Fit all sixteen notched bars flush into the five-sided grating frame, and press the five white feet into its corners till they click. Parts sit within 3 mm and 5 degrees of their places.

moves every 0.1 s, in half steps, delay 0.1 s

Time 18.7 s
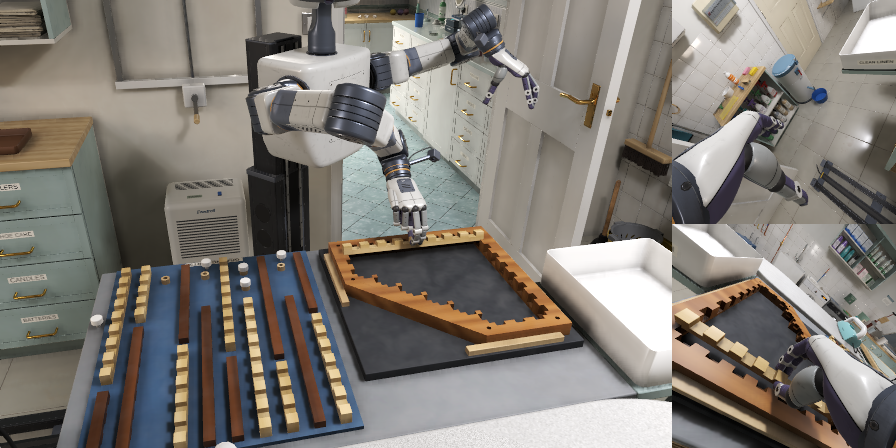C529 R546664525505599484523483404013t515534624i523562625m506562625r490543556l478542551e509581493 L616610614500600500405500531096t515512623i521394624m504394625r487393622l472396602e598591700

R501508494521500505500
R501506496512500502500
R502504498506500501500
hold
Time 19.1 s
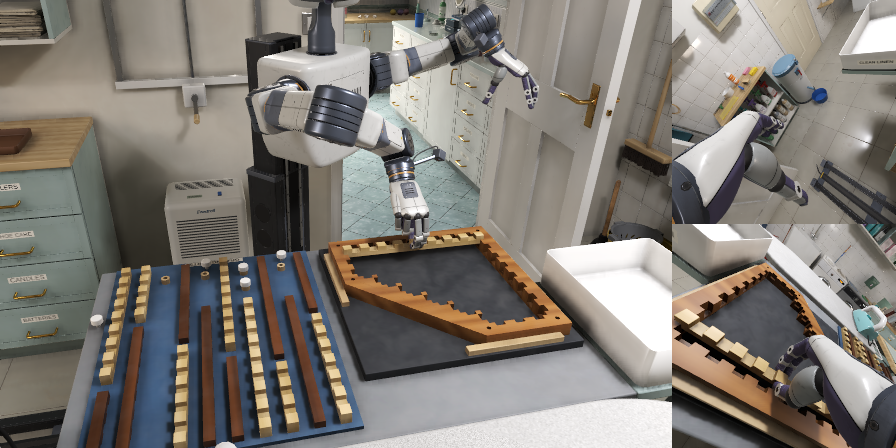C529 R546665524502600497524497403013t515533624i523561625m506561625r490543556l478542551e501581488 L616610614500600500405500531096t515512623i521394624m504394625r487393622l472396602e598591700

hold
Rt501513496i499492498m500493498
Rt500505499i500497499m500497499
Rt500499500i500501500m500501500
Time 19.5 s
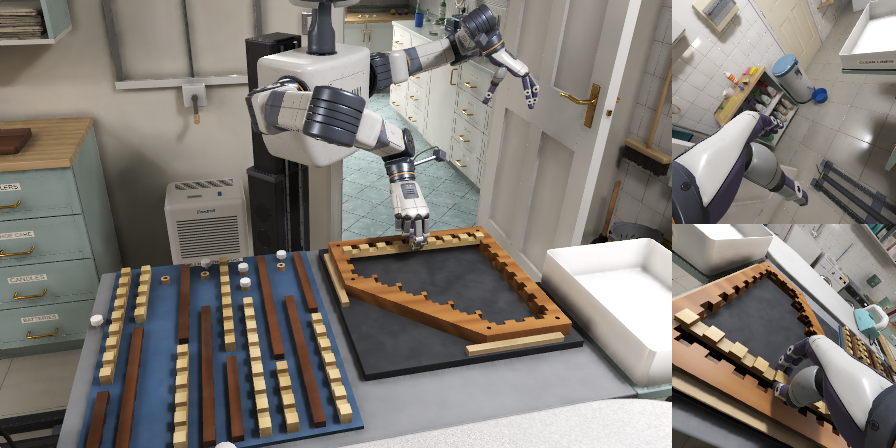C529 R546666524502600498524498403014t515533624i523562625m506562625r490543556l478542551e500581488 L616610614500600500405500531096t515512623i521394624m504394625r487393622l472396602e598591700

Rt500497500i500503500m500503500
Rt500496500i500503500
hold
Ri499500500
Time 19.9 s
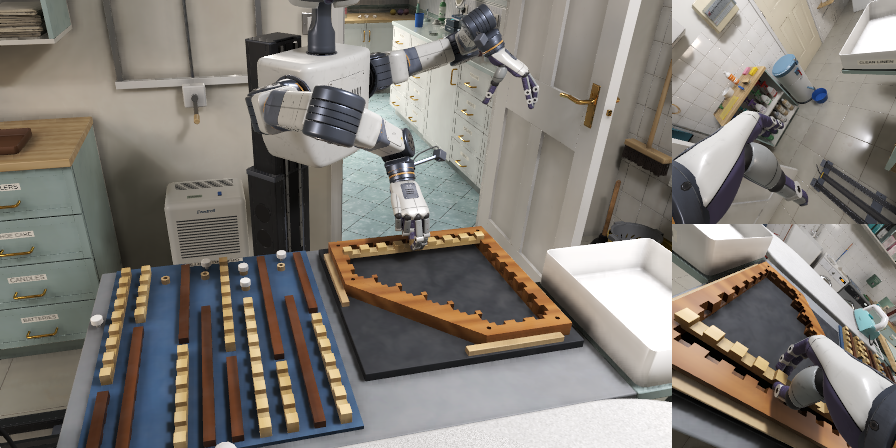C529 R546665524502600498524498403017t515533623i524565625m506565625r490543556l478542551e500581488 L616610614500600500405500531096t515512623i521394624m504394625r487393622l472396602e598591700

Rt500496501i500499500
Rt500496501
Rt500495501
R498498502
R498482498500498500500t500494501
R496464488500494500500t500494501
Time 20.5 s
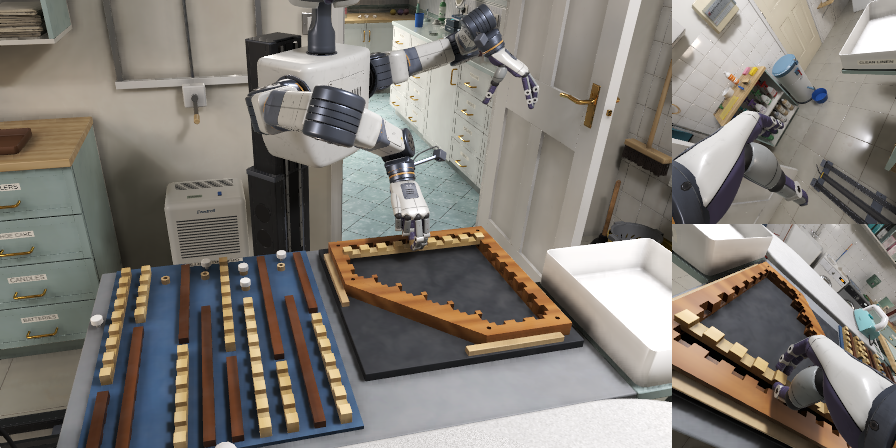C529 R546665524502600498524498403018t515532623i524564625m506565625r490543556l478542551e500581488 L616610614500600500405500531096t515512623i521394624m504394625r487393622l472396602e598591700

R487458457500484500500m500501500r500500501l500500501
R474466425500474500500t500499500i500501500r500499502l501498503
R466478400500466500500t500501500i500502500r500498506l501498506
R463490393500462500500m500501500r500499504l500499503e314548463
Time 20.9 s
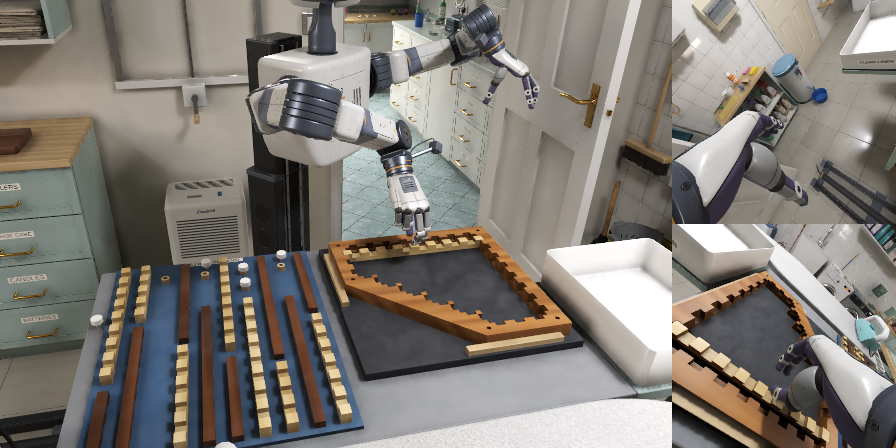C529 R544658516502600498534498406023t515526624i524564625m506565625r490542557l478542552e485577483 L616610614500600499405500531096t515512623i521394624m504394625r487393622l472396602e598591700

R460496391500460500500l501498503e306572480
R456500392500460500500r500500502l501498503e314576503
R451500398498460500500e336568524
R448500403498460500500r500500502l500500502e356558537
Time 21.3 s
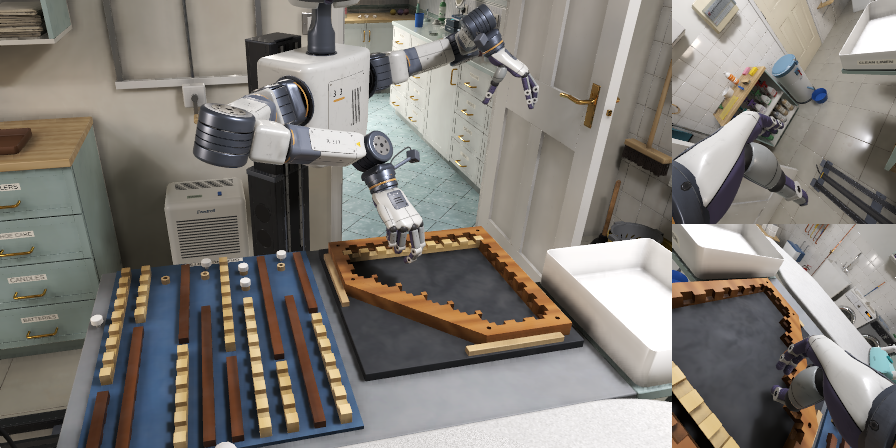C529 R535657492502600500561499420024t515528624i524566625m507566625r490541562l479539557e440591480 L616610614500600500405500531096t515512623i521394624m504394625r487393622l472396602e598591700

R441500406498458500500r500500502
R439500410500458500500r500500502l500501501
R434500413500458500500
R430500418500460500500r500499501
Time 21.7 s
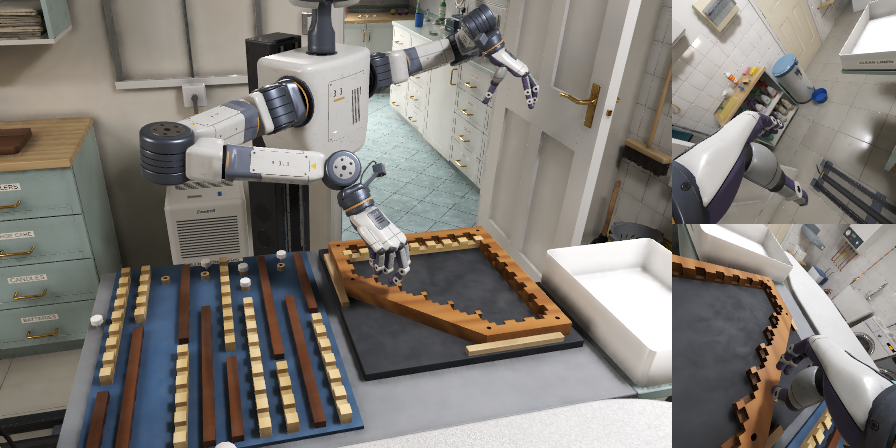C529 R523657473501600500581499441024t515528624i524566625m507566625r490541565l479539559e417601489 L616610614500600499405500531096t515512623i521394624m504394625r487393622l472396602e598591700

R423500423498460500500r500499501
R420502428498460502500
R414500433498458502500e468526529
R411500437500458502500
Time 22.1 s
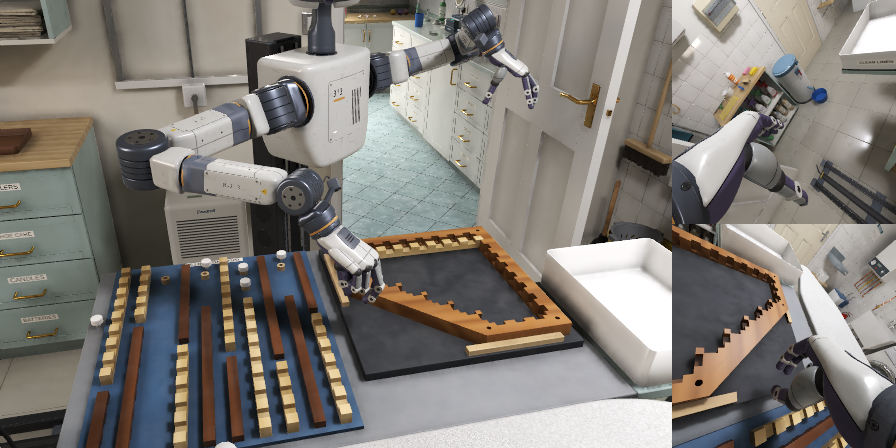C529 R509657459501600500593499462024t515528624i524566625m507566625r490540566l479539559e409605496 L616610614500600500405500531096t515512623i521394624m504394625r487393622l472396602e598591700

R408500442500458500500
R402502447498458500500
R396502448498458500500
R395504452500460502500e502510500
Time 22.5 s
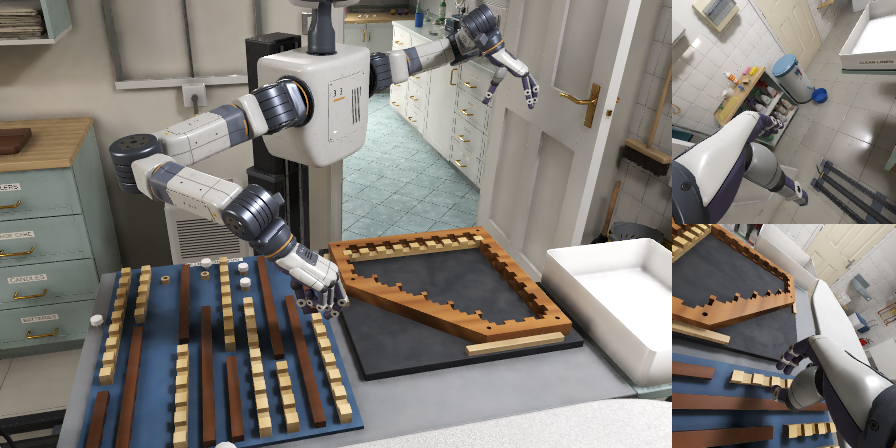C529 R490657447501600500600499490024t515528624i524566625m507566625r490540566l479539559e405609500 L616610614500600500405500531096t515512623i521394624m504394625r487393622l472396602e598591700

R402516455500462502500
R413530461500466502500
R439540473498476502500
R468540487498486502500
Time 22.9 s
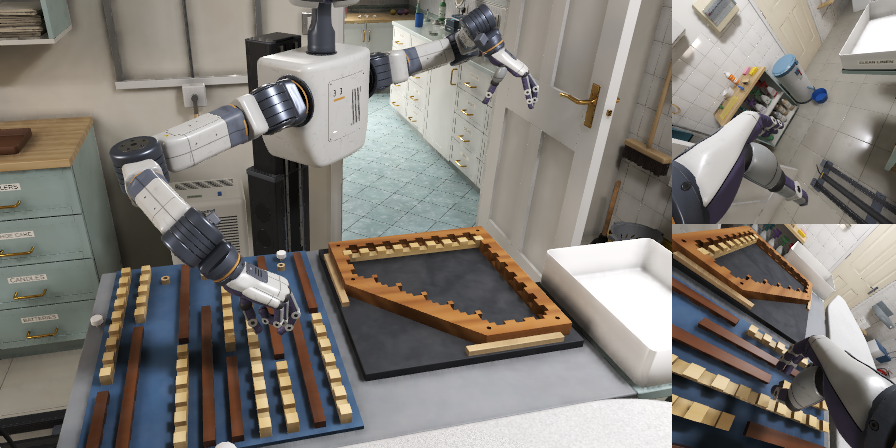C529 R468661437501600501598499519024t515528624i524566625m507566625r490540566l479539559e406609499 L616610614500600500405500531096t515512623i521394624m504394625r487393622l472396602e598591700

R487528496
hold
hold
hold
